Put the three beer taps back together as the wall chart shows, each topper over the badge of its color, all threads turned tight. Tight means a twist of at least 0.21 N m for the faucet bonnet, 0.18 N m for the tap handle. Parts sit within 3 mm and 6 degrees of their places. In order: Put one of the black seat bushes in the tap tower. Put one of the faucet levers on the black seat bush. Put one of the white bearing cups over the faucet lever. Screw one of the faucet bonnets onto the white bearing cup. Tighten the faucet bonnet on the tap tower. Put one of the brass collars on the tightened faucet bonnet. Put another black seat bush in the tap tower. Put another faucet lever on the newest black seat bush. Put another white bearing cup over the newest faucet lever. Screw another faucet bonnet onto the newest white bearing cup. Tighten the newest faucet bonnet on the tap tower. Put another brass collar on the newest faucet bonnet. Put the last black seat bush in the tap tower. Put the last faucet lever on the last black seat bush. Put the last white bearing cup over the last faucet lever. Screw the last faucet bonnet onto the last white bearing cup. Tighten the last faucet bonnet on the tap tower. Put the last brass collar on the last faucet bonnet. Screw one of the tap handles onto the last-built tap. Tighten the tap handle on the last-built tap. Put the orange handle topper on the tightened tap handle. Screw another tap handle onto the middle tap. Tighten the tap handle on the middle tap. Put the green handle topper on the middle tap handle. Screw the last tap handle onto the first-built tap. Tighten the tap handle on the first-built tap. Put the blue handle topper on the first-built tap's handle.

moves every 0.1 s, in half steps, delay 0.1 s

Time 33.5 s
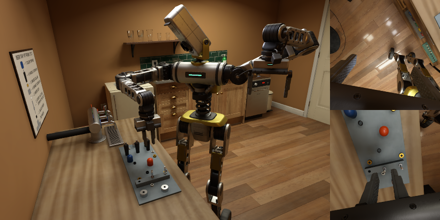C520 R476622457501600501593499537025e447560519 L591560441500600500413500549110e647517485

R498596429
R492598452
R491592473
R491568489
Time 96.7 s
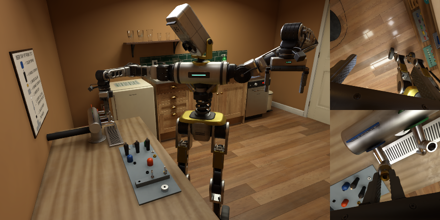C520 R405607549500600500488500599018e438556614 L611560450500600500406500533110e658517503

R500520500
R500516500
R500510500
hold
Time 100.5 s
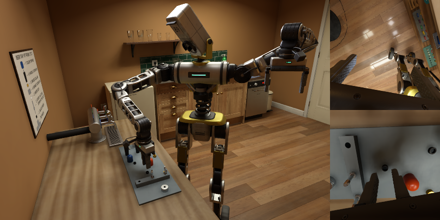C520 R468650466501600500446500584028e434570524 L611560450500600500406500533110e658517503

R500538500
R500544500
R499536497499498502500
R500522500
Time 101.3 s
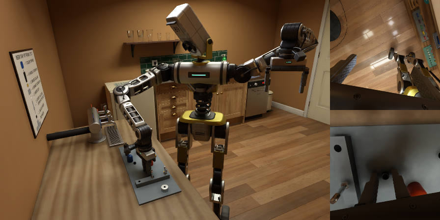C520 R468659466500600500445500584028e436574523 L611560450500600500406500533110e658517503

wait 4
R500500500500500500496
R500500500500500500505
hold
hold
R498486504500506500500
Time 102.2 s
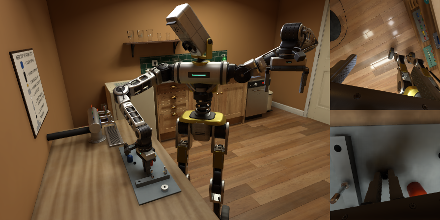C520 R468659466500600500445500584014e436574523 L611560450500600500406500533110e658517503

R494470508500512500500
R482448525500512500500
R471432544500512500500
R459422563500512500500
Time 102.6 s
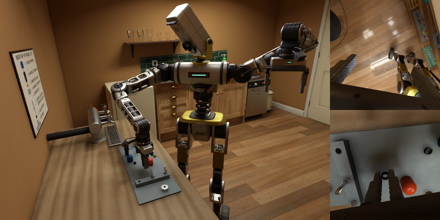C520 R465649471500600500453500588014e430569530 L611560450500600500406500533110e658517503

R452420574500514500500
R446422581501514498500
R444426582503512499500
R443432584502512501500
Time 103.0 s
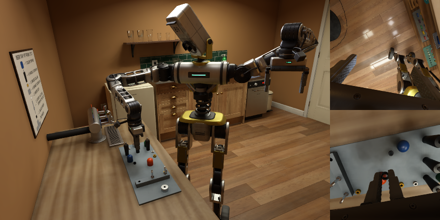C520 R455633486500600499461501592014e422562546 L611560450500600500406500533110e658517503

R441434587502512501500
R439438591503512499500
R440442591503512499500
R439446593500512500500
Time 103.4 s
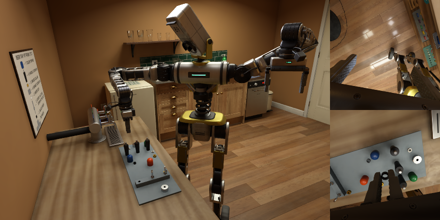C520 R440617508500600500471500596014e420555577 L611560450500600500406500533110e658517503

R436448594500512500500
R436452594502514501500
R435458595502514501500e546506595
R434462597502512501500e550512586
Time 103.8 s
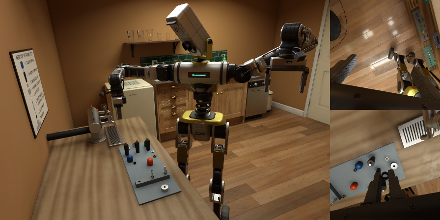C520 R426607529500600499481501598014e429555601 L611560450500600500406500533110e658517503

R433466599503512499500e549516574
R433470599501512498500
R431476600500512500500
R431484600502514501500
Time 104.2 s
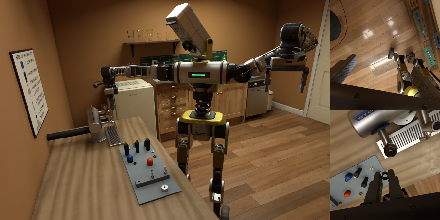C520 R411600551501600499490501600014e440557616 L611560450500600500406500533110e659517503

R433492601502514501500e538484538
R437502592501512503500
R445510578501512503500
R465518552502512501500
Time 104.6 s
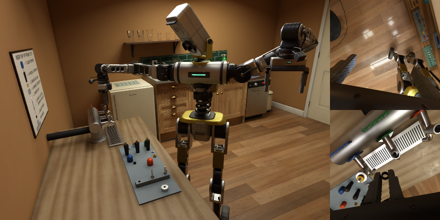C520 R397600571500600500500500600014e447555623 L611560450500600500406500533110e659517503

R481520526502512501500
R492512512
hold
hold
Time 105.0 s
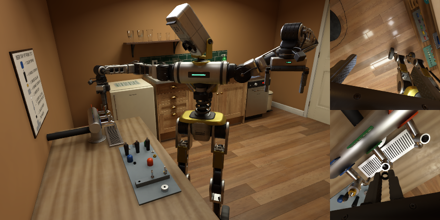C520 R394603575500600500505500600014e447554623 L611560450500600500406500533110e659517503

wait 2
R501514498
R500528500
R500536500
R500538500e502510501
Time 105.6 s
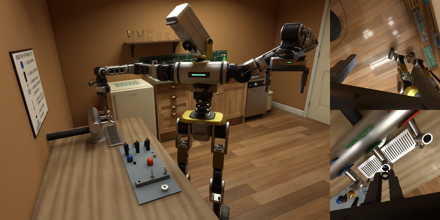C520 R394607575500600500505500600014e448555624 L611560450500600500406500533110e659517503

R500534500
R500524500
R499514502
hold
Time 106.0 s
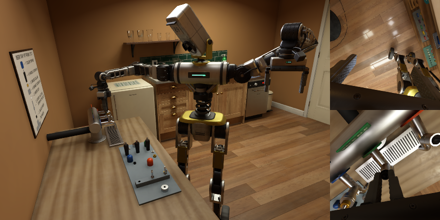C520 R395613575500600500505500600014e448556624 L611560450500600500406500533110e658517503

hold
hold
R498504499500502500500
R497502501
R498502499
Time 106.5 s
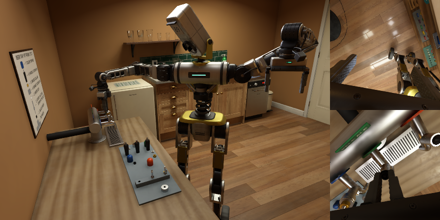C520 R394613575500600500506500600014e448556624 L612560450500600500406500533110e658517503

R499502497
R501502498
R503502499
hold
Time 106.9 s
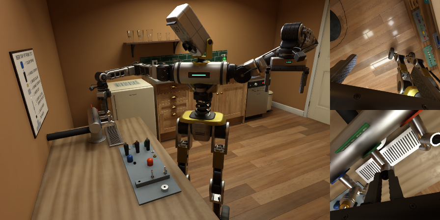C520 R394613575499600500506500600014e448556624 L611560450500600500406500533110e658517503

R501502503
hold
R498502504
R496500500
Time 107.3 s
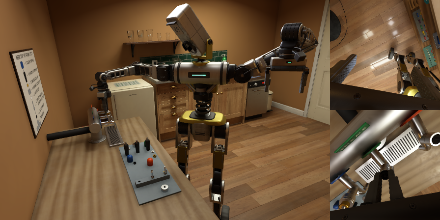C520 R394613575500600500506500600014e448556624 L611560450500600500406500533110e658517503

R497500496
hold
R501502498
hold
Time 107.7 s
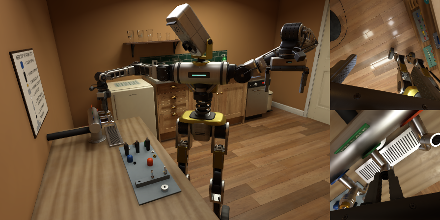C520 R394613575500600500506500600014e448556624 L611560450500600500406500533110e658517503

hold
hold
R500500500500500500511
hold
hold
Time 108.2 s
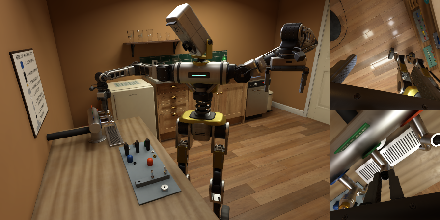C520 R394613575500600500506500600025e448556624 L611560450500600500406500533110e658517503

hold
hold
hold
R505486498
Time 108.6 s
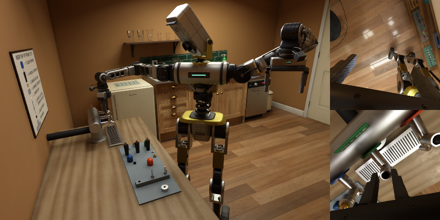C520 R394613575500600500506500600025e448556624 L611560450500600500406500533110e658517503

R516476494
R546480477500502500500e515502511
R579490460e518504513
R595502439500502500500e510504507
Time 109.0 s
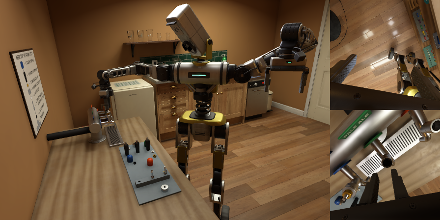C520 R404609570500600500507500600025e450556626 L611560450500600500406500533110e658517503

R598514424500502500497e492502494
R594522414499502497500e470502475
R590524408499502497500e453504463
R584524402
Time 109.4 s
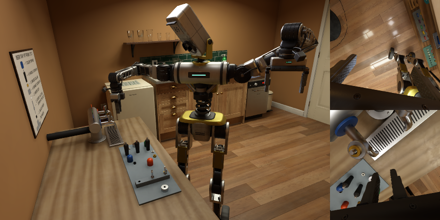C520 R425613552500600501509500600022e445556621 L611559450500600500406500533110e658517503

R579524398498502499500
R575524396
R572526395500502500497
R567526390
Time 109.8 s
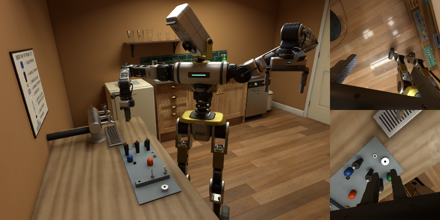C520 R442619529499600500510500600019e428555599 L611560450500600500406500533110e658517503

R564524388499504497500
R559524389
R556526387498502499500e483504348
R553524383e500500350
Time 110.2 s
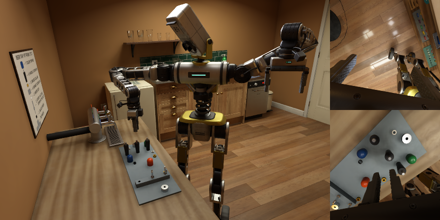C520 R456624505500600501511499599019e419556565 L611560450500600500406500533110e658517503

R551524382497502501500e515506359 Le500500500
R549524382
R545526380498502499500
R541528380
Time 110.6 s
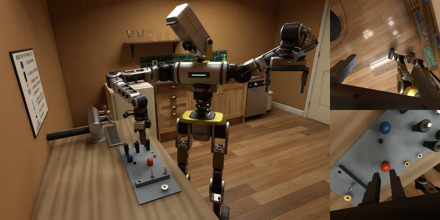C520 R467630479500600500513500599019e426558536 L611560450500600500406500533110e658517503

R538528381500502500500
R534528390
R527530405498502499500
R516526433
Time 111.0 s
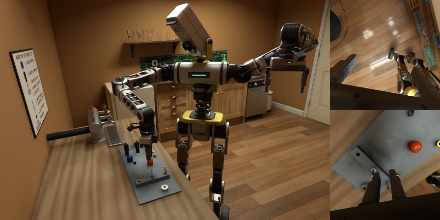C520 R475636458500600501514499599019e436562519 L611560450500600500406500533110e658517503

R505520461497502501500
R499510484
R497504496
hold
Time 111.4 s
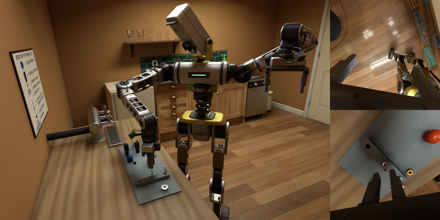C520 R476639450500600500515500599019e444565512 L611560450500600500406500533110e658517503

hold
R497518501
R497538501
R500544500
R500536500
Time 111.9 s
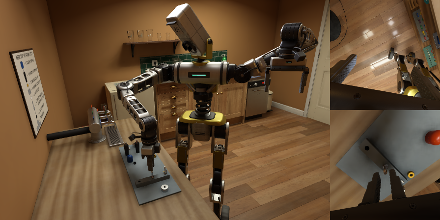C520 R476645450500600500515500599019e445569511 L611560450500600500406500533110e658517503

R500520500
hold
hold
R500500500500500500481
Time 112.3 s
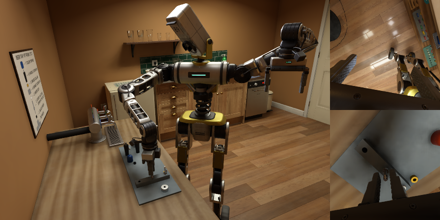C520 R476648450500600500515500599019e445570511 L611560450500600500406500533110e658517503

hold
hold
hold
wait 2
R502486501
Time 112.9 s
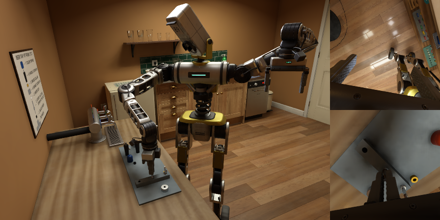C520 R476649450500600500515500599007e445570511 L611560450500600500406500533110e658517503

R500470504
R493450523
R487436547
R477436577e441456560
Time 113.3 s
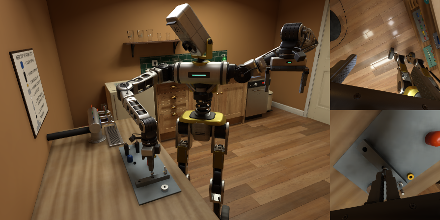C520 R475640454500600499515501599007e439565516 L611560450500600500406500533110e658517503

R468446600503498499500e437462578
R463454611e438470595
R462456613e444472604
R459458611
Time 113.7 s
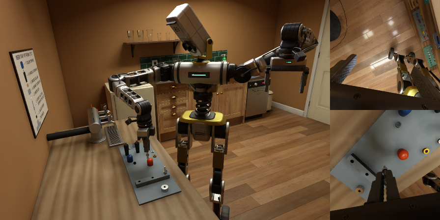C520 R468628475500600500514500599007e425557536 L611560450500600500406500533110e658517503

R456462612502498501500
R454464611
R451462609501498498500
R448464610
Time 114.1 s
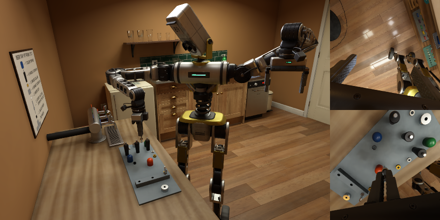C520 R458620500500600499513501599007e419554564 L611560450500600500406500533110e658517503

R446466610502498501500
R443466608
R439466606
R435468604e564520627
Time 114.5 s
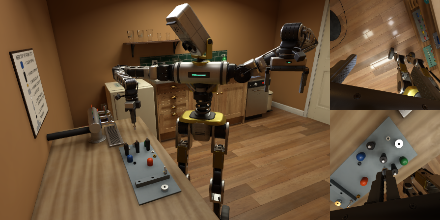C520 R446612523500600499512501599007e426555597 L611560450500600500406500533110e658517503

R432468603503498499500
R429470599
R424472599502498501500
R419474597500498500500
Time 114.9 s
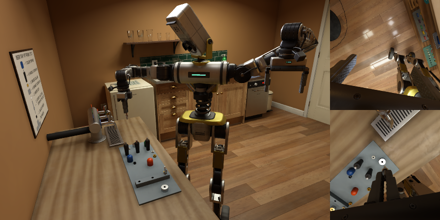C520 R433606543500600500512500599007e438559614 L611560450500600500406500533110e658517503

R414472592e551482546
R409474585502498501500e533462529
R405476579
R407480567
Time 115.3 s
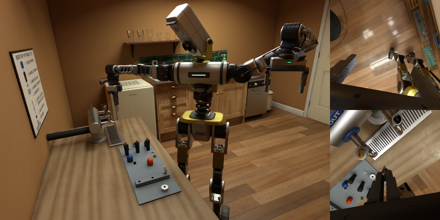C520 R412599565501600500510500599007e450554625 L611559450500600500406500533110e659517503

R415484553
R435490534502498501500
R459496516
R480498506
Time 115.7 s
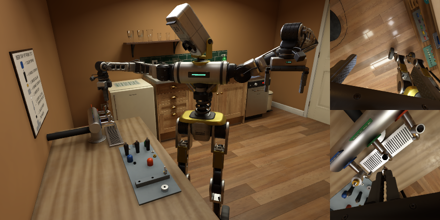C520 R396596575501600500509500600007e447552623 L611560450500600500406500533110e659517503

hold
hold
hold
R498512499e498510499
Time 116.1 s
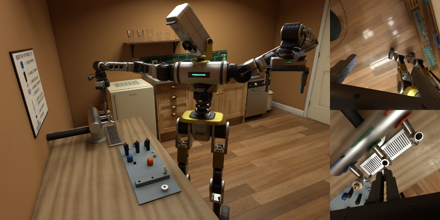C520 R395596575500600500509499600007e447552623 L611560450500600500406500533110e659517503

R497524501
R497532501
R499538502
R500540500
